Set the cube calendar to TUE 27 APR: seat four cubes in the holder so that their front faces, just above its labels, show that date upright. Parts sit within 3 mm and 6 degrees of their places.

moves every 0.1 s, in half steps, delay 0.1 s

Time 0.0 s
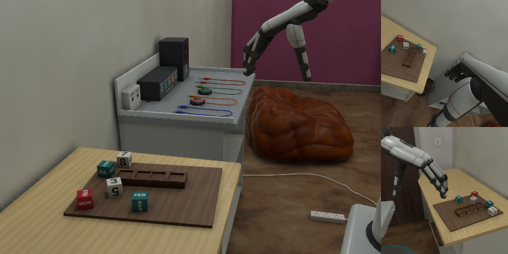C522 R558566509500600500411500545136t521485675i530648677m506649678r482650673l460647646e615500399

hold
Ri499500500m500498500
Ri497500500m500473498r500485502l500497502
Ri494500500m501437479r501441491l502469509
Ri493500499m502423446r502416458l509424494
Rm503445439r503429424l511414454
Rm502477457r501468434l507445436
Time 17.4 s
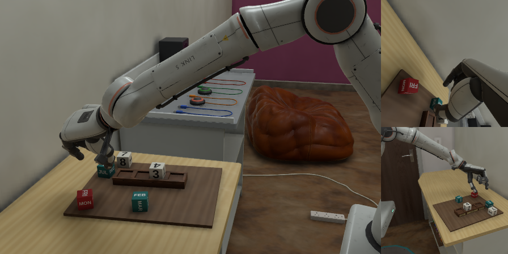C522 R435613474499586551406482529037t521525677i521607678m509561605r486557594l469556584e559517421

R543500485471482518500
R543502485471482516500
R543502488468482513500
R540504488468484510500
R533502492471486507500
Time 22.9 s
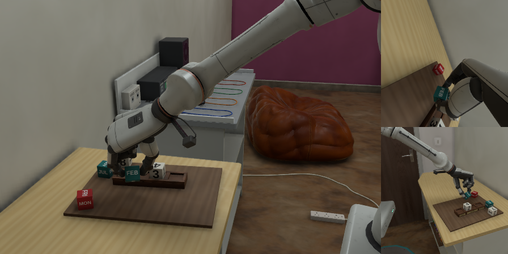C522 R459618468486588546402496478018t521538677i521591678m509564589r485560579l469559572e582505423

R501500513522484512500
R499500511518484511500
R499500514516480512500
R501500518518474514500
R502502520516472512500
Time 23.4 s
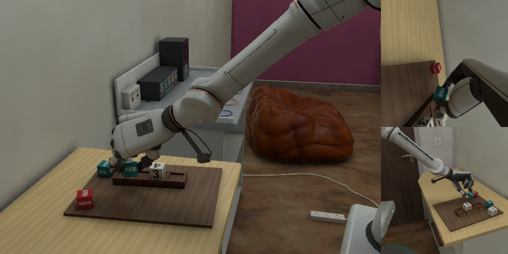C522 R458617472467575557409491460018t521538677i521591678m509564589r485560579l469559572e583504424

R500502521516470512500
R502502523515468511500
R502500523512466511500
R500500524511466509500
R500500524510466508500
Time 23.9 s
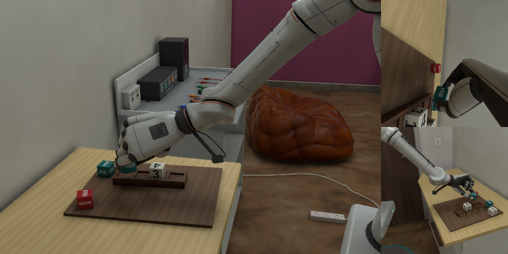C522 R456617477445564553425489435018t521538677i521591678m509564589r485560579l469559572e582506429

R500500524510464508500
R500498524510464508500
R499498525508464506500
R497496527508466506500
R497496527508466506500
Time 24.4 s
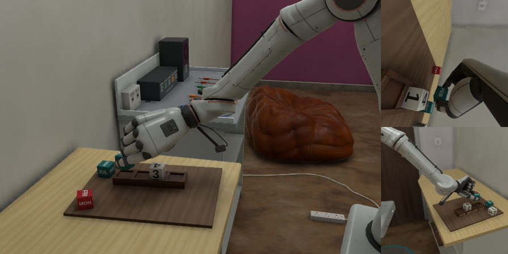C522 R455617482426556536452492413018t521538677i521591678m509564589r485560579l469559572e578510440

R496496525508464506500
R496498525508466506500
R499500523507470505500
R502510517506478503500
R502522511504486502500
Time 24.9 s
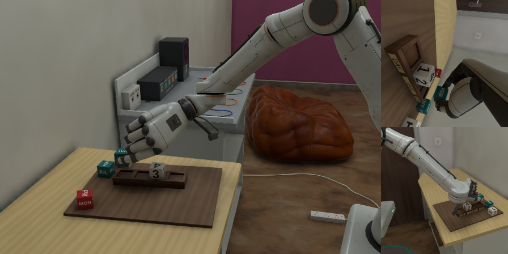C522 R454618488415550514483498402018t521538677i521591678m509564589r485560579l469559572e571520453

R503526506503492500500
R501522501
R501514499501502501500
hold
hold
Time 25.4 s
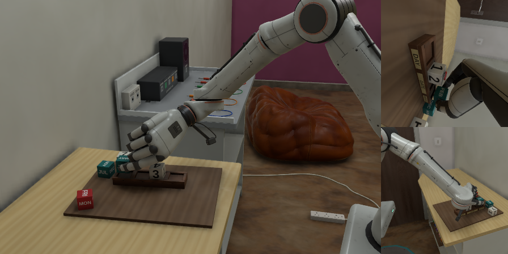C522 R454623488414550512486499401018t521538677i521591678m509564589r485560579l469559572e569523456

hold
R500498500
hold
R500502497
R502506496500498500500
R503510497
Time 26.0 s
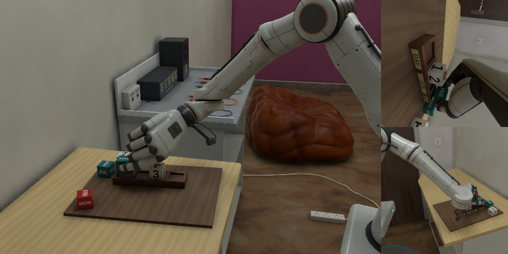C522 R454623488414550512486499401018t521538677i521591678m509564589r485560579l469559572e569524456

R503508500
R501508499
R501506499
R501504499
R501502501
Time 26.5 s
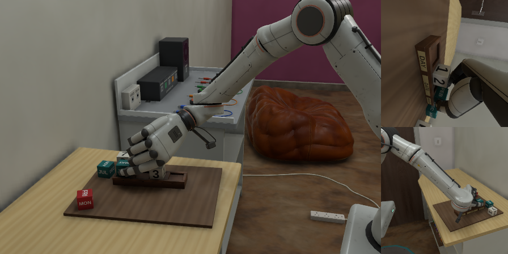C522 R454626488414550512486499401018t521538677i521591678m509564589r485560579l469559572e568525457

hold
R501500499
hold
R501498499
Rt500509498i501491498
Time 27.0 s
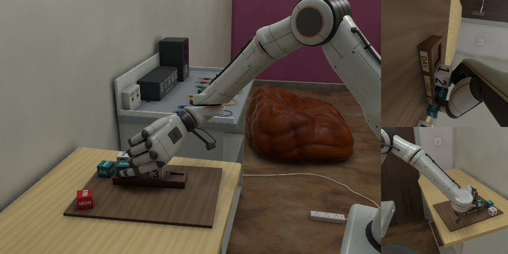C522 R454627488414550512486499401018t521538677i521591678m509564589r485560579l469559572e568525457

R501500499t500503499i500497499
Rt500499500i500501500
Rt500499500i500501500
Rt500498500i500502500
Rt500498500i500502500
R501496499t501494500i500508500m500500503r500499502l500499502
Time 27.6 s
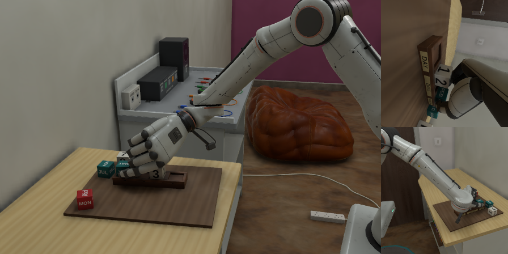C522 R454627488414550512486499401022t520535677i521594678m509564589r485560579l469559572e567525457

R503484500t501489500i500512500m500499507r500499505l501497504
R503470500t501491500i500511500m500497511r500498505l501497508
R500456500500502500500t500495500m500498511r500498509l501499505
R497448500500506500500t500499500m500500508l501500503
R496452501497514500500i500501500m500501505r500500505l501500502
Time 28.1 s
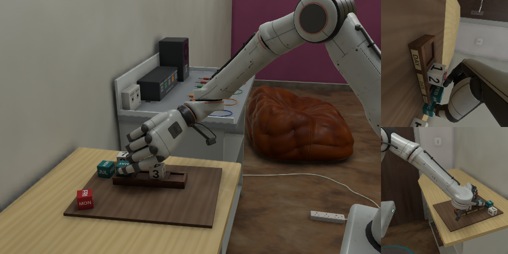C522 R454622488414550512486499401037t521525677i521606678m509561600r486558586l469556579e569522456

R494462503496520498500r500500503l500500502
R494480503493528498500m500500502r500500503l500500502
R494492505493534498500r500500503l500500502
R496500504493536498500l501500502
R497500506494536497500
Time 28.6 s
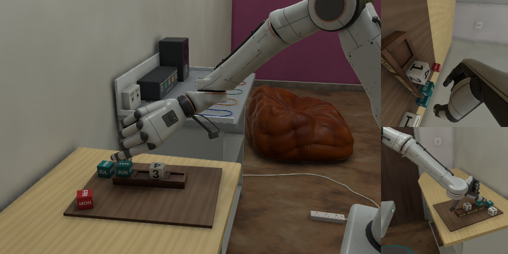C522 R452614490419552528464495407038t521525677i521608678m509562605r486557593l469556582e574516448

R497500506493536495500l501499501
R497500506493536495500l501499501
R495500507493538495500
R494498505493538495500
R494498505493536495500
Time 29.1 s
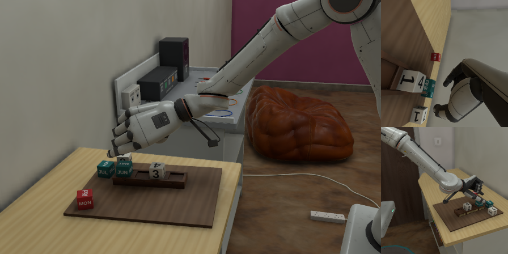C522 R451615493435558550435491425038t521525677i521608678m509562605r486557594l470555584e576511440

R493496507493536495500
R493498507492536494500
R491498508490536492500
R492496510489534491500
R492494510486532491500
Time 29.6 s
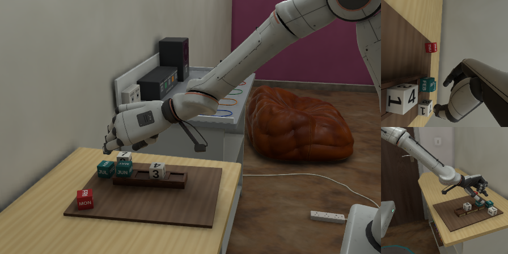C522 R450615496461567563411491455038t521525677i521608678m509562605r486557594l470555584e575510433

R492494510485530489500
R492494512483530491500
R492496512483526491500
R495494513485518492500
R495492515483516494500
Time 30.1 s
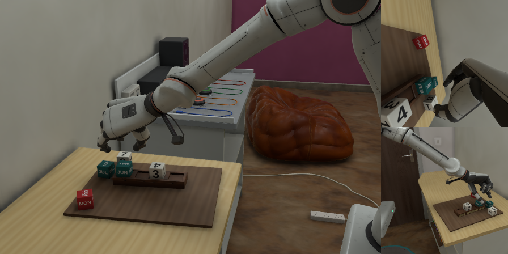C522 R449616499483579560402495480038t521525677i521608678m509562605r486557594l470555584e571511433

R495494518476516492500
R495496521472518490500
R496496522469516490500
R499494523466514493500
R499496523466512496500
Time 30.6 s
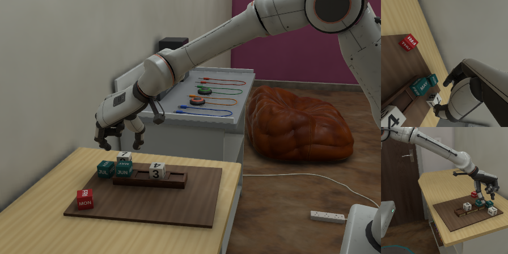C522 R448616503499591541400501496038t521525677i521608678m509562605r486557594l470555584e566516437

R497496524465510497500
R497496524463508498500
R499496523463508501500
R499498523464508503500
R499500523463506504500
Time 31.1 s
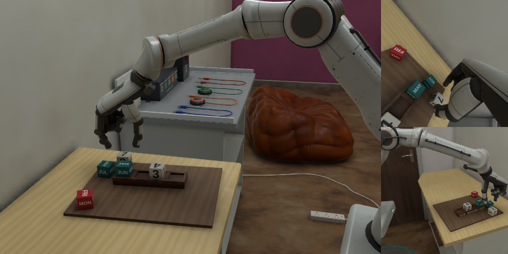C522 R447616507505600505400505505038t521525677i521608678m509562605r486557594l470555584e560527451

R499502523463504504500
R500504524463504504500
R502504523462504505500
R503506521463504507500
R505506520466504507500
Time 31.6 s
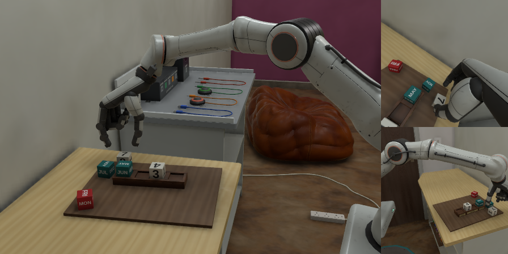C522 R446616511501596471400503507038t521525677i521608678m509562605r486557594l470555584e555543465

R506506516469504507500
R507508510476504506500
R507512507486502505500
R504512502491500502500
R503512500
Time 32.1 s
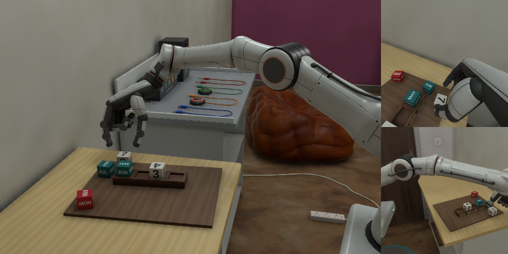C522 R447618514496587451400500509038t521525677i521608678m509562605r486557594l470555584e555554472

R501506499
hold
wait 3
R500498497
hold
hold
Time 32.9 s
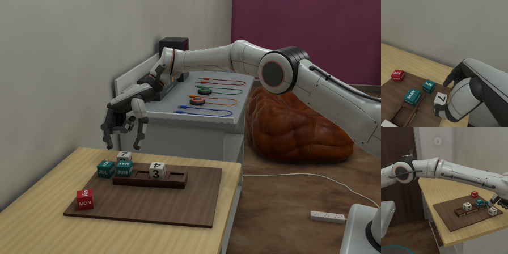C522 R447620514496587450400500509038t521525677i521608678m509562605r486557594l470555584e555556473

hold
R503512497t500504500i500496500
R503526497t500506500i500494500
R501536499i500494500
R501536499t500505500i500494500
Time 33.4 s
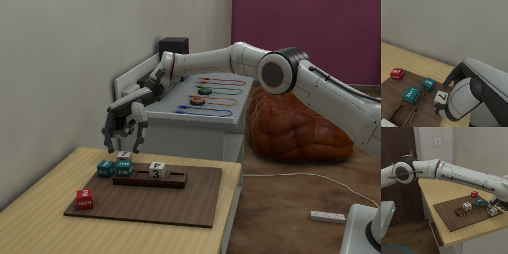C522 R447625514496586450400500509030t522530677i521603678m509562605r486557594l470555584e554557473

R501530499t500504500i500494500
R501520499t500504500i500494500
R501510499t500504500i500494500
Rt500504500i500494500
Rt500504500i500494500
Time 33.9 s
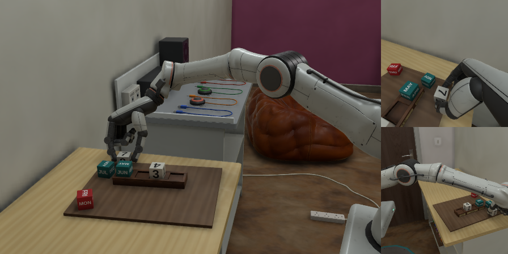C522 R447630514496586450400500509021t521535677i522595678m509562605r486557594l470555584e554558474

Rt500504500i500493500
Rt500502500i500496499
Rt501507498i501492497m500500498r500500497l500500498
R503496500t501512497i501489496m500499495r500500496l501500496
R501486499t501514497i501488497r500500496
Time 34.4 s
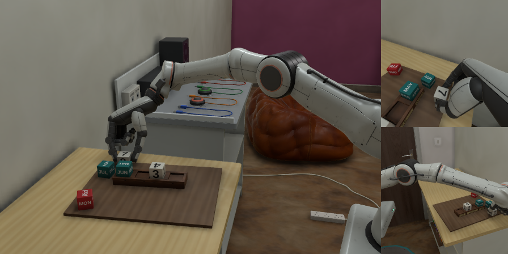C522 R447630514496587450400500509018t522537677i522591678m509562603r486557592l470555582e554558474

R501472499m500500495r500500496l501501496
R500458497504500499500m500500495r500500496l501501496
R500452497509500498500r500500496
R497456494516500497500m500500496r500501496l500501497
R495470494522500494500m500500496r500501496l500501497
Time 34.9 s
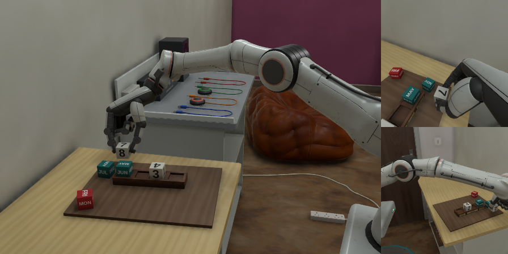C522 R447622514496589454400501509017t521538677i521591678m509561597r486557586l470557577e555554472

R495480491530500494500
R496490490536500495500m500500496r499501496l500501497
R498492489537500493500
R498494489540500493500m500501497r499502498l500501498
R499496487540498496500
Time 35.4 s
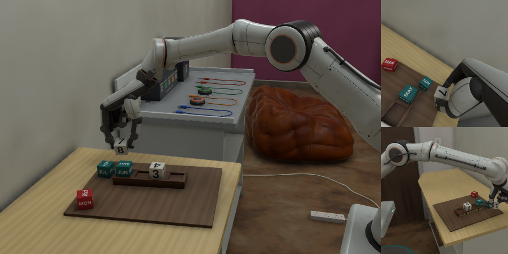C522 R446619513502598482401504511017t521538677i521591678m509562591r486558581l469558573e556539462

R502496487540498496500m500502498r500502499l500501499
R503500489540498496500
R502500487538496498500
R502502487538496500500
R503502489538494503500
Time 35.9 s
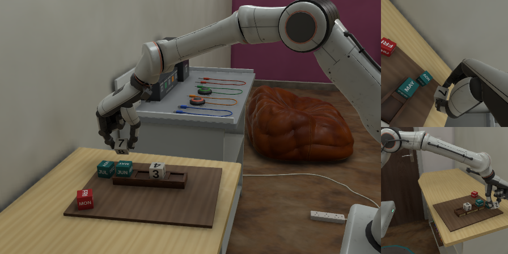C522 R446619512504598521400502509018t521538677i521591678m509564589r486560580l469559572e560524447

R503502489538490506500
R503504489538488506500
R505504490535486509500
R503502492531482510500
R506502495529480511500
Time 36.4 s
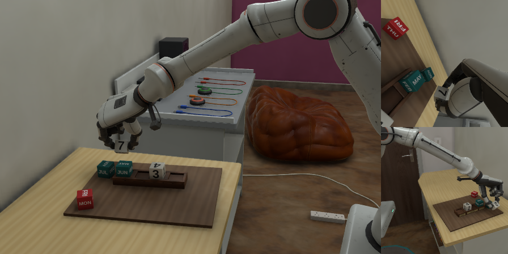C522 R446619512492585552400493496018t521538677i521591678m509564589r486560580l469559572e565517439

R507504496526478511500
R509504498524474511500
R509504498519470512500
R509506498516468512500
R511504501515466511500
